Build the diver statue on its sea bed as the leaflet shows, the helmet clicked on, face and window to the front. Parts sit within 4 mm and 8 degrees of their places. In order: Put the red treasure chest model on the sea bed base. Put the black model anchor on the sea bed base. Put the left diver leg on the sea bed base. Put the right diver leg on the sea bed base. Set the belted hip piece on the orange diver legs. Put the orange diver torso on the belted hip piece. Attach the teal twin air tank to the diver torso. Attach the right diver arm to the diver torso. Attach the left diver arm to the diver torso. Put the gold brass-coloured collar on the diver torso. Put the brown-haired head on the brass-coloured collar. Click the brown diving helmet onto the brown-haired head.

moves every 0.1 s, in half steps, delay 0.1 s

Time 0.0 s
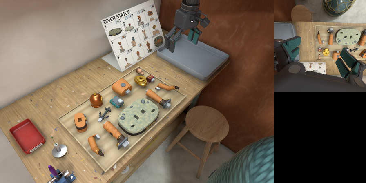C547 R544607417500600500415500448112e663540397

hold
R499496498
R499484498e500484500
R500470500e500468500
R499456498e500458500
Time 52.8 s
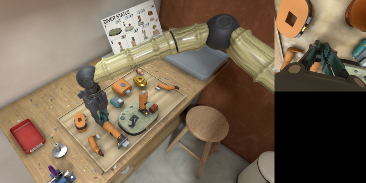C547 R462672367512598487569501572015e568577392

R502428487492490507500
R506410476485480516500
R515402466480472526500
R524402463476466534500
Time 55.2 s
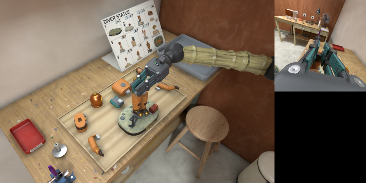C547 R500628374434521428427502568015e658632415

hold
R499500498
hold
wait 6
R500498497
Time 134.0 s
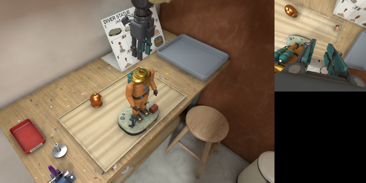C547 R503617418502600508566493575037e611518383

R502598594507498502500
R500600588507498502500
R497602582508498501500
R495602573507498499500
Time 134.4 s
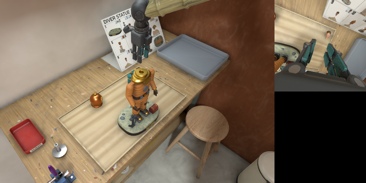C547 R504635436502599512565490575037e605532392

R493598559507498499500e462562520
R494586545506498500500e466552513
R495562525
R498536510
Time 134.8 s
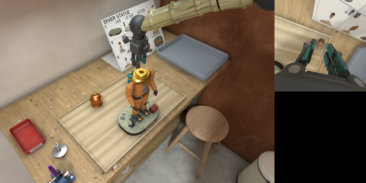C547 R502659452503599515564486576037e598546397

R500516503
hold
hold
hold
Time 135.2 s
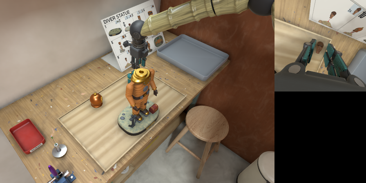C547 R502663454502599516563486576037e596549398

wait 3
R502504499501498504497
R503510500501498507495
R504522505498500507500
R501530507498500507500
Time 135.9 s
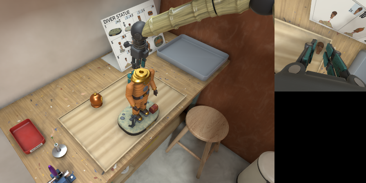C547 R502665453500599517563487576032e598549399

R500534506
R498530504
R498520501
R500512500
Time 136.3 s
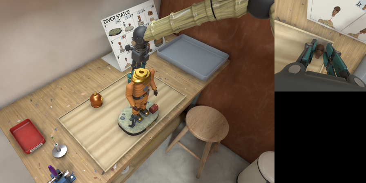C547 R503671455497599516564490577032e598554401

R500504500
hold
R499498498500500500468
hold
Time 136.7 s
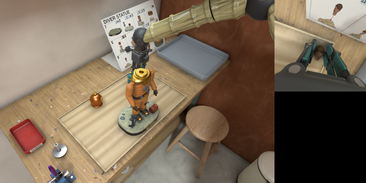C547 R503673455497599516564490577032e598555401

hold
hold
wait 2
R500488500
R502474499
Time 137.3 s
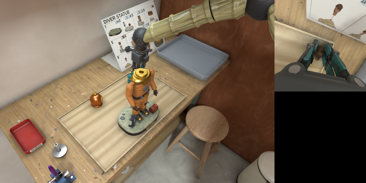C547 R502673455497599516564490577025e598555401

R502448496507502499500
R505428490517504498500
R507408475530506498500e489392438
R510402457540508500500e474370409
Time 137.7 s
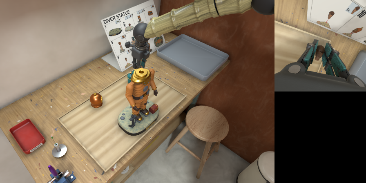C547 R503666455497598520564487576025e599546398

R510398438542506503500e468360384
R509400426542502506500
R508402418540498510500
R506406413537496515500
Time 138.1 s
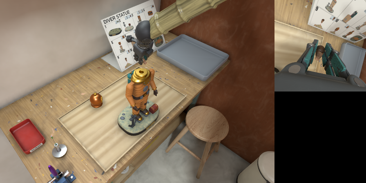C547 R505643443495587550568466565025e594518375

R504408407536494519500
R504412407532492522500e481418339
R502416405531490526500e513434378
R502418405528488529500e546446425
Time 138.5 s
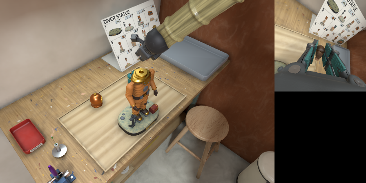C547 R506625426483571569570459559025e588496340

R503422402526486533500e570456468
R498424401524484537500e581466499
R496426395521482545500e584476520
R495430393518480551500
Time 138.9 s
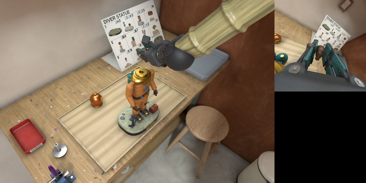C547 R507605402460546579574465558025e601485329

R493446400512478553500
R493466413505476554500
R493494437500480545500e521542601
R494518463498486534500e503558614
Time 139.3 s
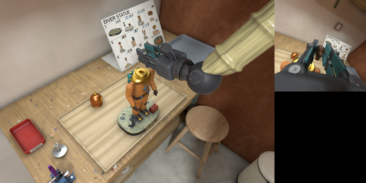C547 R506594380435519574573488567025e614485339

R494528484499492520500e496556599
R496524498e495542571
R500514503
hold
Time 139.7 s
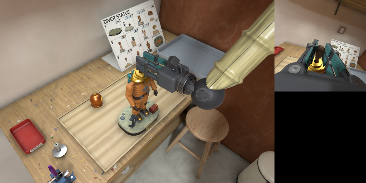C547 R505598374428509569569500572025e614495358

R500502500
hold
hold
hold
hold
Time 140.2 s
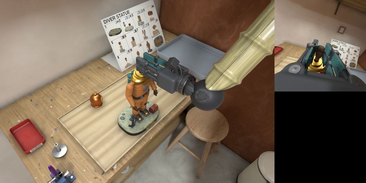C547 R505599375428509569569500572025e614496359

R500500500498500501500
R498502501497502500500
R498506501496502498500
R497508500
R499508498
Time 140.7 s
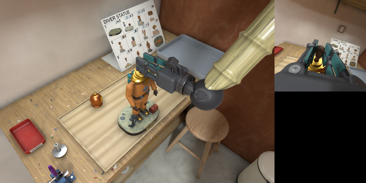C547 R505599375429511569570501572025e614497360

R500508500
R500510500
R499510498
R499510498500502500500
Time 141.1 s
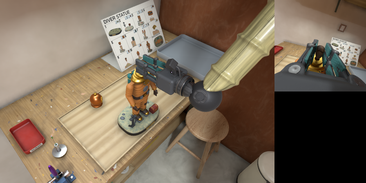C547 R505601375429511569570501572025e612498361

R500510500
R500508500
hold
hold
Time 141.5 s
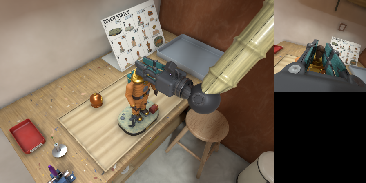C547 R505603375429510570570501571025e610499362

R500500500500500500500
hold
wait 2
R499500498500500500513
hold
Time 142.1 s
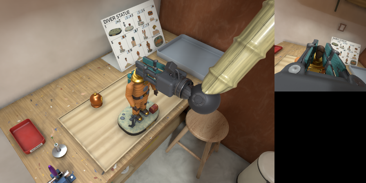C547 R505603375429510570570502571025e610499362

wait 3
R500500500
hold
hold
R508498493
R514494485500500497500
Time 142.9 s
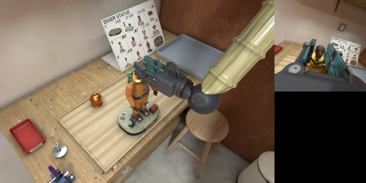C547 R505603375429510570570502571038e610499362

R520480477499500493500e535482491
R519464473497500487506e564482500
R509448479493502471500e577460467
R488440489492502457515
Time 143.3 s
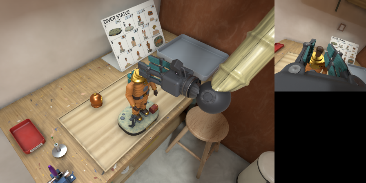C547 R509598370430517570570497571043e617496361

R459452499491504450500
R438476511488504447509
R420512530485502447500
R409540542482498449506
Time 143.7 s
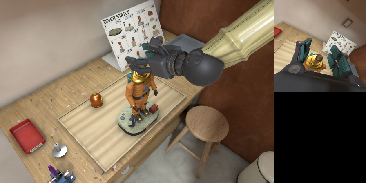C547 R499590372444546569567476570062e622484342

R408560543479492452500e403534513
R411572543478486456500e415558564
R420582546477482462500e427578598
R427586545477478464500
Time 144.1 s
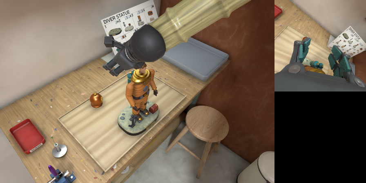C547 R479604381461572557552466579068e602490343

R433588539475474466500
R438588533474472467500
R445588532474470467500e444616591
R450590531474468467500e439622577
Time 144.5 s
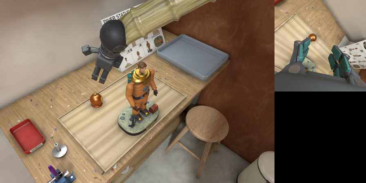C547 R465622389473590535527472592068e589513367

R452594524472466468500e436632569
R456602522470466468500e429642556
R466602519471470470500
R478592511477476477500
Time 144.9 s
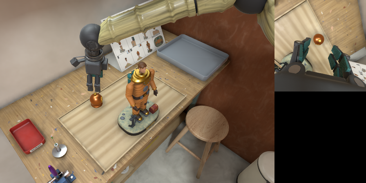C547 R455643394491599509498491600068e575541381

R490570504485484486500
R497542500495492494500
R499520498
R499508498
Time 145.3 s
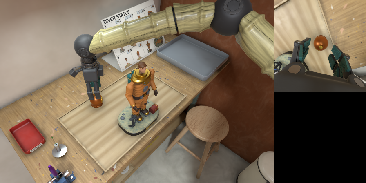C547 R452656395501600499488501599068e566559384

R500502500500500500500
hold
hold
hold
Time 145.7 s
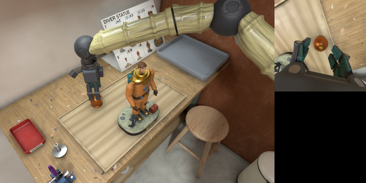C547 R452657395501600499487501599068e565560384

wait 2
R500504500500502500500
R498510501
R498522501
R498530501501500502500
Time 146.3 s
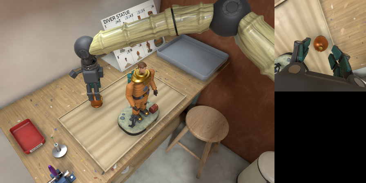C547 R452658396501600499488501599068e565561384

R499536498
R499538498
R500536500
R500530500
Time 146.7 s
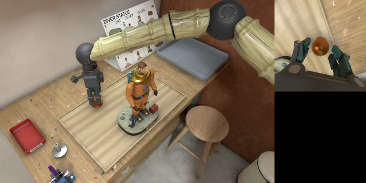C547 R452665396500600500488500599068e564565385

R500520500
R500512500
hold
hold
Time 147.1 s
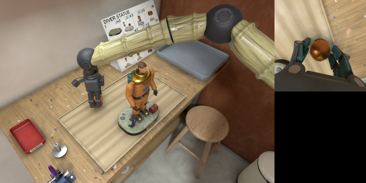C547 R452670396500600500488500599068e563567385

R502500499500500500460
R502500499500500500460
R500500500500500500460
R500498500500500500460
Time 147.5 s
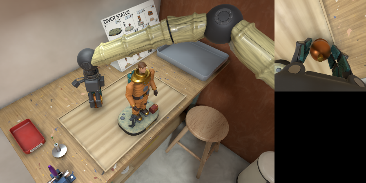C547 R452670396500600500488500599062e563567385

R499498498500500500490
R499498498500500500490
R500500500500500500490
hold
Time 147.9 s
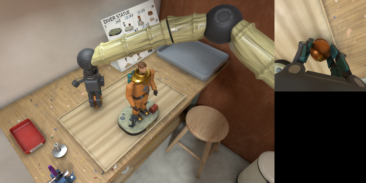C547 R452670396500600500488500599053e563567385

hold
hold
hold
R499486498
R500472497500502500500
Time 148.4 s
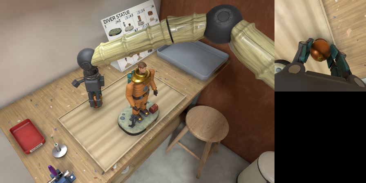C547 R452670396500600500488500599053e563567385

R503446495500506500500e509462492
R509424489500510500500
R518398481500520500500
R530386474500528500500
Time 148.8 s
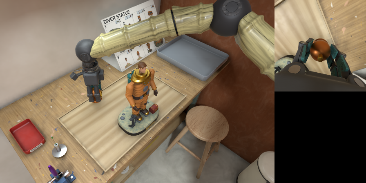C547 R453660395500600500493500600053e565560384

R539380472500530500500
R546380473499530498500e551410485
R550380475499528498500e554412482
R553382475499528498500e559416483
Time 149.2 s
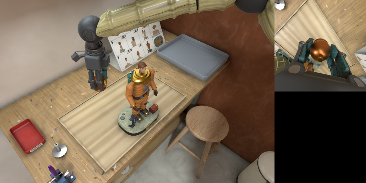C547 R462632389499600501517500599053e576541382

R558382479499528498500e564420482
R563384477499528498500
R567388476499528498500
R572394477499530498500
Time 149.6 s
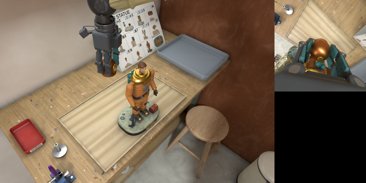C547 R475607384499600501537500593053e590523378

R582404476499534498500
R591418474499536498500
R590450475499538498500
R582482476499536498500e574456475
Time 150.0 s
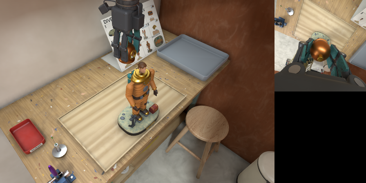C547 R493588378498600501559500581053e609509373

R556506485499524498500
R530514492500512497500
R509512498
R500506500500502500500
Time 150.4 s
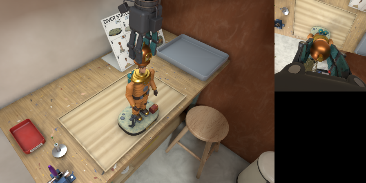C547 R503588376499600501570500571053e620503370

hold
hold
hold
R499500498
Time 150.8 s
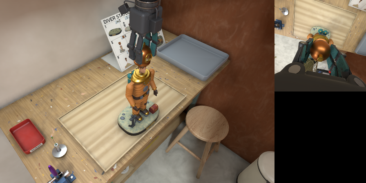C547 R503589376499600501571500570053e621503370

hold
hold
hold
R500504500
R501508502
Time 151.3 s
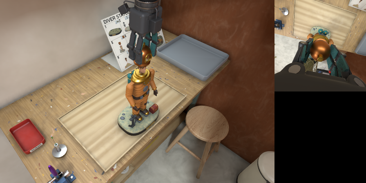C547 R503589376499600501571500570053e620502370

R501514502500502500500
R501520502
R500528500
R498534501
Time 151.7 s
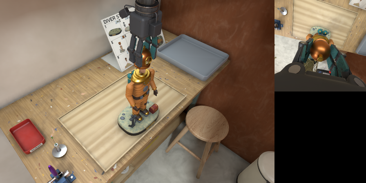C547 R504593376499600501572500570053e620503371

R498534501
R500530500
R500524497
R500518497
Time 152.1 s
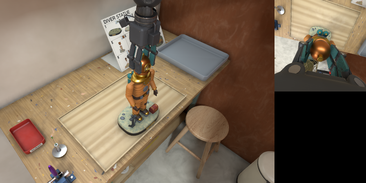C547 R503600376499600501572500570053e618505373

R500516500
R500514500
R500514500
R499518498
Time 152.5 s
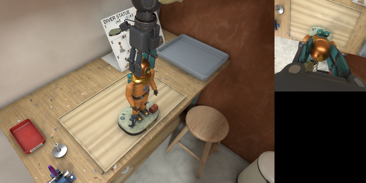C547 R503603376499600501572500570053e618506373

R500522500
R500524500499500498500
hold
hold
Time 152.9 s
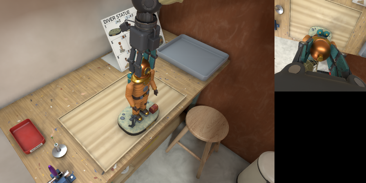C547 R503603376499600501572500570053e617506373

hold
R500510500
R500502500
R500500500
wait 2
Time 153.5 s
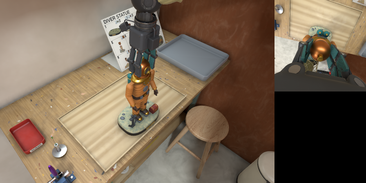C547 R503603376499600501572500570053e618506374

R499500498500500500513
hold
hold
hold
